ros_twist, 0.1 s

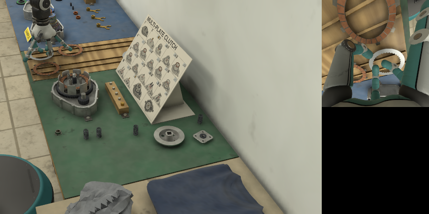R 369 190 846, 1 0 -100, -24 97 0, 29, tips 0 -22 132, 112 -37 130, 13 18 133, -13 18 132, -106 -34 136. Base. Camera 136 -1661 1859, 33 74 -58, 93 -37 6

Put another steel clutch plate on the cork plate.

twist: {linear: {x: -0.002, y: 0.009, z: -0.003}, angular: {x: -0.03, y: 0.00, z: 0.03}}
gripper: {position: 0.029}
thumb: {thumb_x: 0.000, thumb_y: 0.000, thumb_z: 0.000}
index: {index_x: 0.000, index_y: 0.000, index_z: 0.000}
middle: {middle_x: 0.000, middle_y: 0.000, middle_z: 0.000}
ring: {ring_x: 0.000, ring_y: 0.000, ring_z: 0.000}
little: {little_x: 0.000, little_y: 0.000, little_z: 0.000}
cmd_vel: {linear: {x: 0.000, y: 0.000}, angular: {z: 0.00}}
